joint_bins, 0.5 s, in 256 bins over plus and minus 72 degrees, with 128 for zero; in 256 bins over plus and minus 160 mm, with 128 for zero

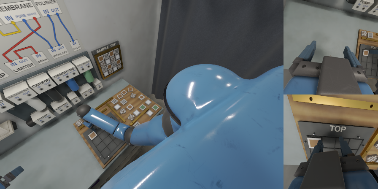R joints -19 22 84 0 -106 4, 537 -57 68, 0 -1 -100, 26 -96 1, 56. L joints 22 7 137 14 -109 -13, 491 330 267, 60 0 -80, 0 -100 0, 94. Torso joints 740. Base. Camera 82 -56 820, 43 -46 -77, -73 -68 0

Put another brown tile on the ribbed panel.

148 132 122 128 131 74 151 128 128 128 128 128 128 255 128 128 128 128
